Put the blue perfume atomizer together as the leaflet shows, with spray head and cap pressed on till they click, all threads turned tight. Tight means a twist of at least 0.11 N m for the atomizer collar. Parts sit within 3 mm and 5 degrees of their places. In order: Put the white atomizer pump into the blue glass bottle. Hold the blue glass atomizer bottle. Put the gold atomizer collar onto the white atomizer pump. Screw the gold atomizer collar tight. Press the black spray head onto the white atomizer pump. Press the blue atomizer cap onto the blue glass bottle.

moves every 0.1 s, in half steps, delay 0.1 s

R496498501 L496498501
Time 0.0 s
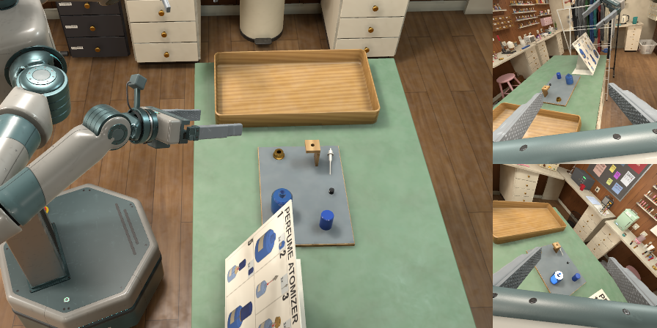C551 R490735472573547550567463435128e377722385 L467753600536532412408498462128e388793678

B500500497
B502501489
B503503477
B505504466
B507505455
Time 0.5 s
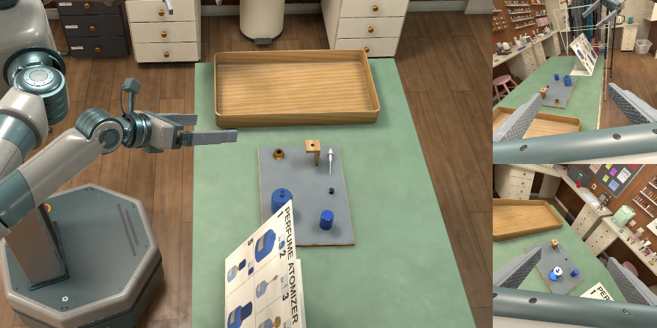C551 R487735466575547546564463432128e372722385 L470753595532532411406498466128e393793678

B508505446
B509506438
B510507431
B511508425
B511508422
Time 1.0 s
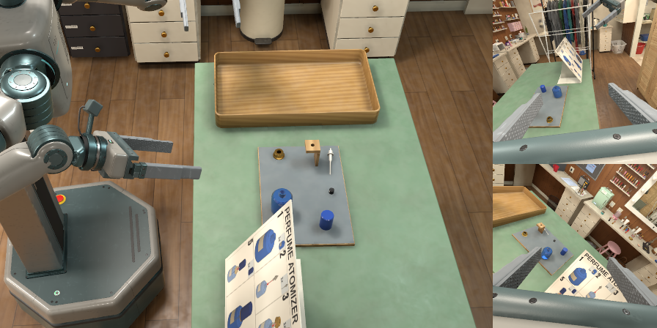C551 R471735443584547528547463420128e343722389 L483753572511532406401498488128e424793670

B512507421
B512507421
B511508423
R498498501 B511508426
B510507432
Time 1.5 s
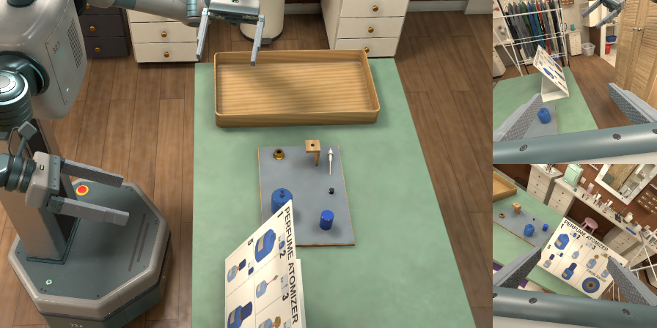C551 R443736418588547503522464410128e304722403 L491753538483532407401498517128e463793650

B509506439
B508505447
L499498502 B506504456
B504503467
B503502478
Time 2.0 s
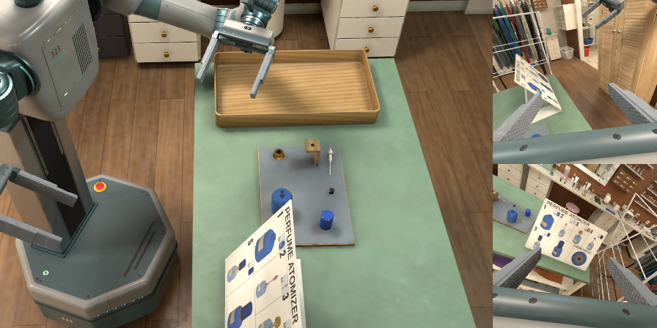C551 R420735406587547485504463407128e279722421 L491753514465532412407498536128e488793627

B502501489
hold
hold
hold
hold
E513500
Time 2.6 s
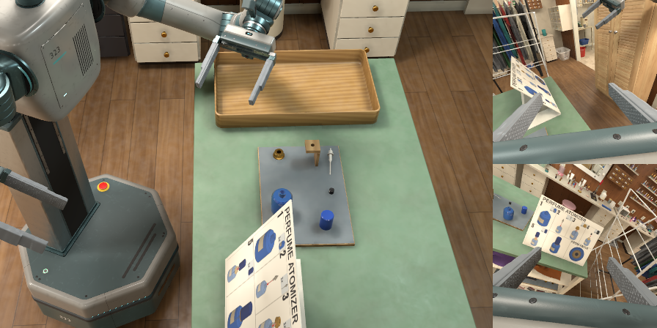C551 R416735405587547483501463407128e275722425 L491753511463532413408498539128e492793622

E540499
E574499
E605498
E625498
E629498
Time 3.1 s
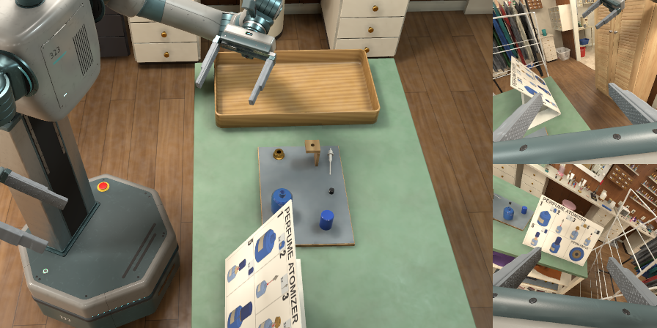C551 R416735405587547483501463407128e275722425 L491753511463532413408498539128e492793622

E615498
E587499
hold
hold
hold
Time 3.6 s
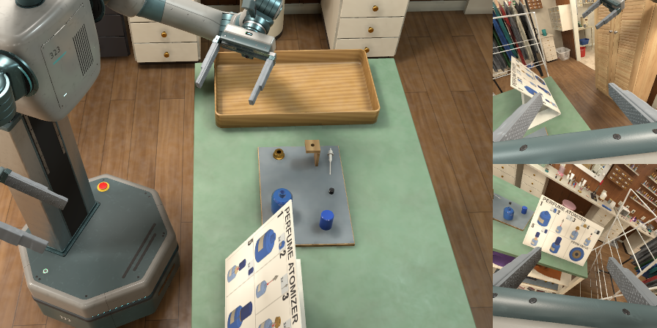C551 R416735405587547483501463407128e275722425 L491753511463532413408498539128e492793622

hold
hold
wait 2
R523496502500496502500 L511508506504500499500
R551494503499492506500 L524518510508500499500
R588494504499488508500 L546534516514498497500
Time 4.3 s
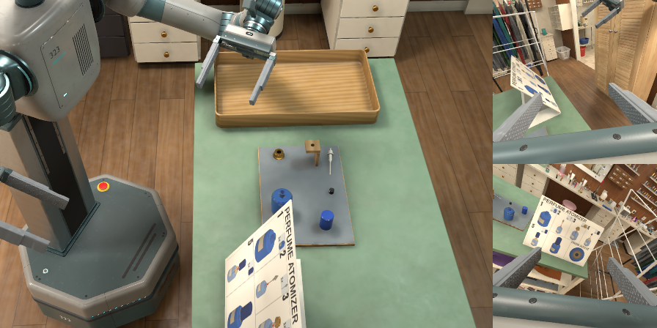C551 R418735405587547484503463407128e276722424 L492754512463533413408498539128e492793622

R613496508500484510500 L560546519518496497500
R625502516500484510500 L569556524521496494500
R627510526499484508460 L574558525523496494500
R623522536503484506460 L574558525523496494500
R618532543505484503465 L576558527523494494500
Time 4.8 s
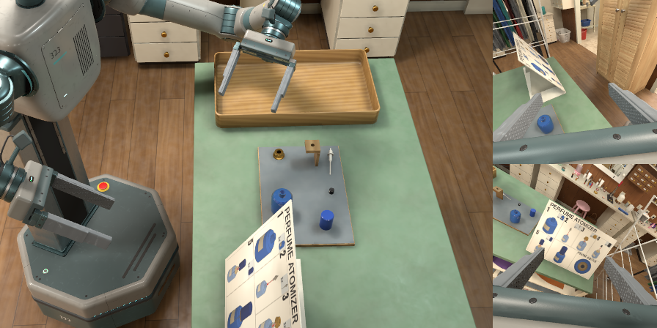C551 R444736408584554494517464408101e303722398 L506765515466547419407495536128e494788625

R611544551507486503500 L576558527525494493500
R606552558507488503500 L576560529525494493460
R599558563506490501500 L576558527527494493460
R594566568508492501500 L576560529527494493460
R584572572510492498500e609556486 L576558529529494491460
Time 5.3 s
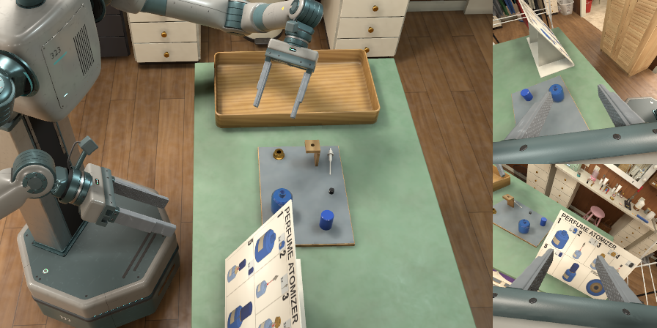C551 R469748419582556506527470409082e337735384 L524779521471563428405492532087e497782625

R579576575510492498500e600558492 L576558529529492491460
R571578578510492498500e595558499 L576558529531492490477
R568582581512494498500 L576558529531492490500
R562584582514496499500 L576558529531492490500
R558586585514496499500 L576556529531490490500
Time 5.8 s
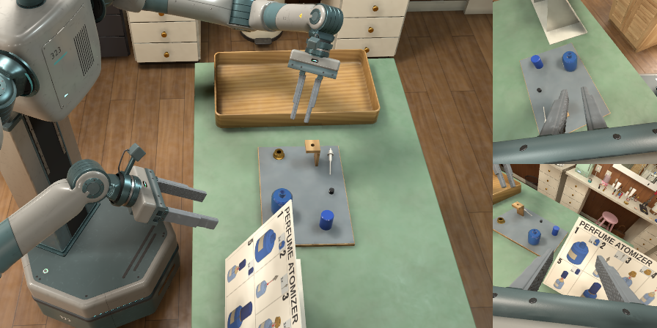C551 R487766436582555515532478408082e359749382 L541792527478579443404492525026e501775621

R552584586514496497500 L574554529530490488500
R549584589514498497500 L574554529530490488500
R546582593516498497500 L573554529532492488500
R547578599516498497500e573590543 L572554527532490488500
R545572603518500497500e573590552 L566562525530490486500
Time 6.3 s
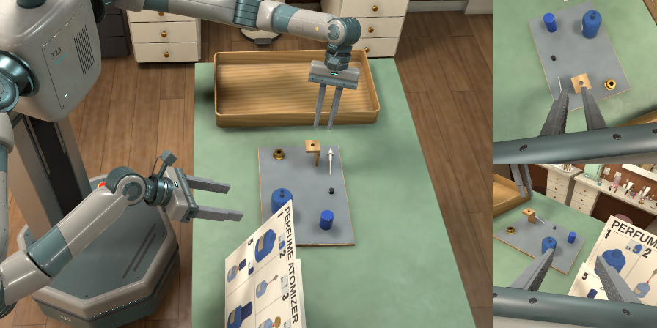C551 R499785455582552523534488407082e377768387 L559805533488592462402494517026e505768614

R544568606518500497500 L553570521528490487500
R542574598516500499500 L533572512524492489500
R544584583512500500500 L516568507521494490500
R545598559508502499500 L504554501515496493500
R543600537e518566552 L498536502509498494500
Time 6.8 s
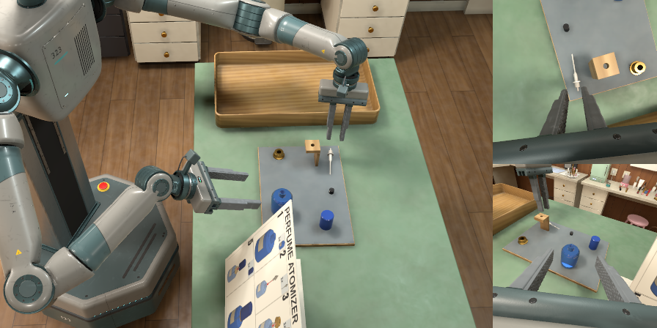C551 R510803476583548530534499406082e391788400 L568821536497598481401499510026e506766605

R534584518e511544537 L498516500
R522558508e508526523
R509532504500500500500e505516513 L498500500
hold
hold
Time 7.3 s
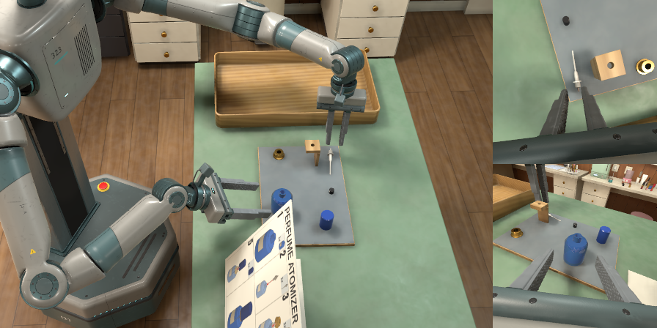C551 R516818480583547529533500406082e393799408 L568825536499599483400500510026e506768604

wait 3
R498496500 L496496501
R498494500
L496496501
hold
hold
R518510507 L491506498502498500500
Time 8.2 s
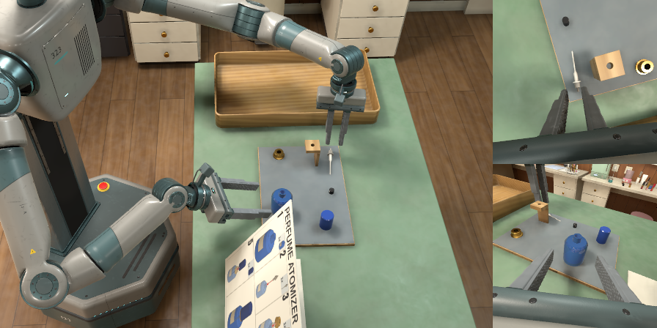C551 R516818480583547530533500406082e393799409 L568824536498599483400500510026e506768604

R539522515 L485514497502496500500
R562536525 L487530494
R572540527 L491540498e492526487
R563536523 L496540499
R546526516500500500500 L498530498
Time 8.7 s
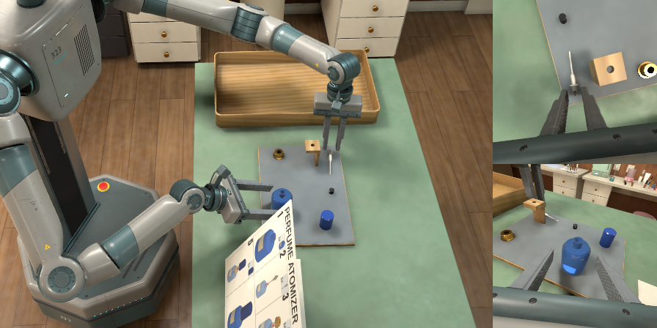C551 R527824484583547530534500406082e401802414 L566830535499599484400500508026e505771604

R522512508
R507502505 L496504499
hold
R498498500500500500460 L498498500500500500474
R498498500500500500460
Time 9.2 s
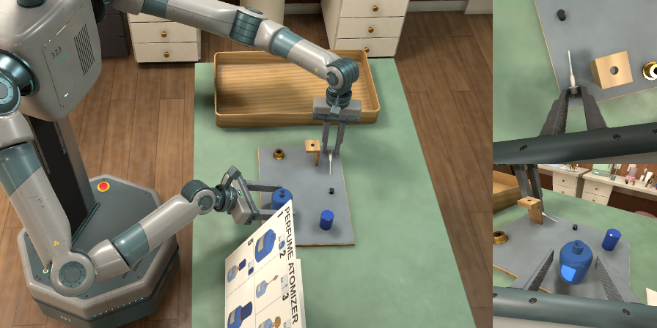C551 R532827486583547530534500406082e405803418 L566833535499599484400500508021e504773603

R498498500500500500460
R498498500500500500490
R498498500500500500490 L496496501
R498500500500500500490 L498486500497508496500
L498474498493516495500
L500460498490526490500
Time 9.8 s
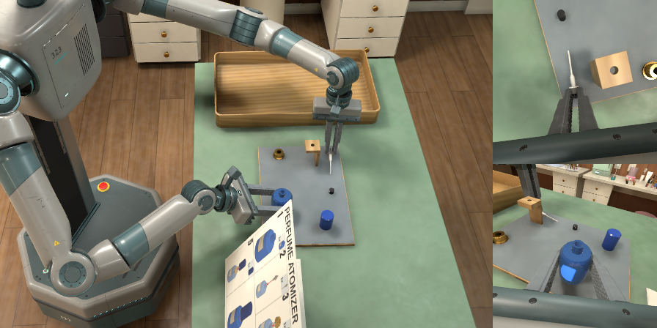C551 R532827486583547530534500406055e405803418 L566833535499599484400500509011e504773604

L499450496486534488500
L499444496485538484500
L499444492485540484500
L494450489485540483500
L489456484485540483500
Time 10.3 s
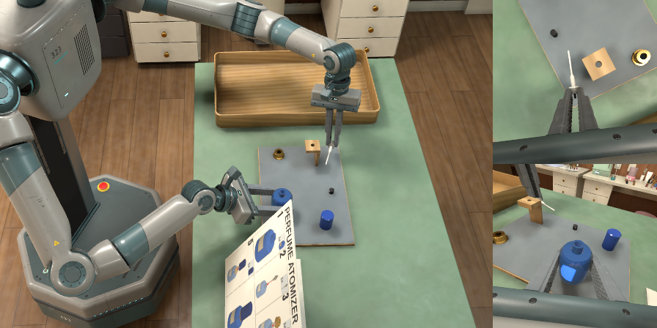C551 R532827486583547530534500406055e405803418 L566823534503596474406512533011e504771611

L484466479486538480500
L481474473486538480500
L478478469486538478500
L476480470486538478500
L476480468487538476500
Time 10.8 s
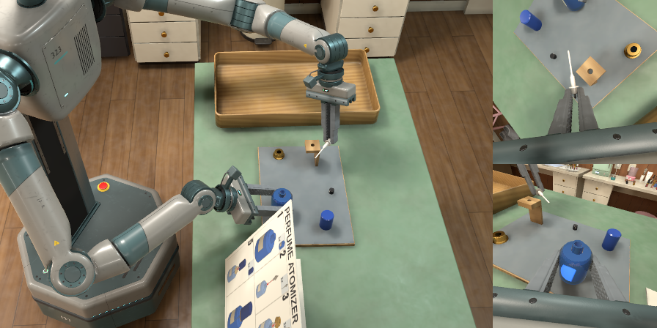C551 R532827486583547530534500406055e405803418 L563815529508592462424530557011e503772617

L476480468487536476500
L478478467489536474500
L476478468489536474500
L476480468489536474500
L476480468489534472500e489522508
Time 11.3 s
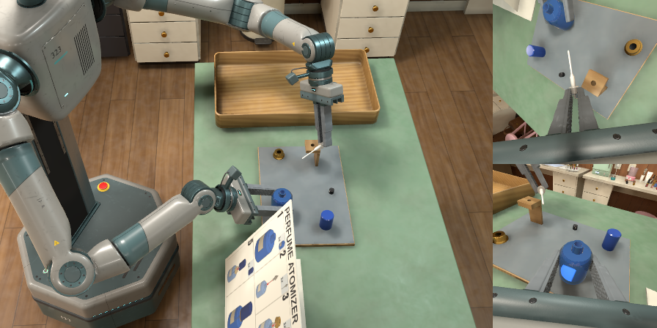C551 R532827486583547530534500406055e405803418 L558811522513586451450549572011e501774622

L478478469489532472500
L476480470490532469500
L476478470490532469500
L476478468490532467500
L476478468492532467500
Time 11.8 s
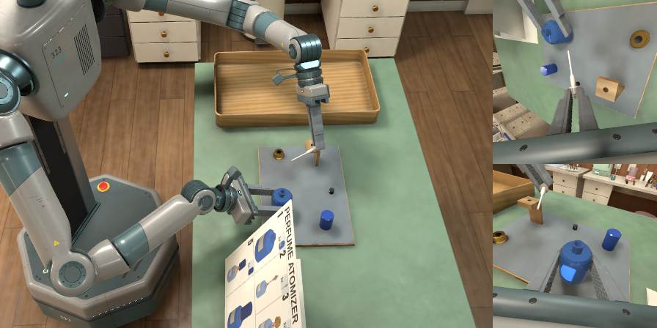C551 R532827486583547530534500406055e405803418 L554807515518578440483562576011e499778625

L476480470492530467500
L476478470492530467500
L476478470492528465500
L476478470493528465500
L476480470493526463500
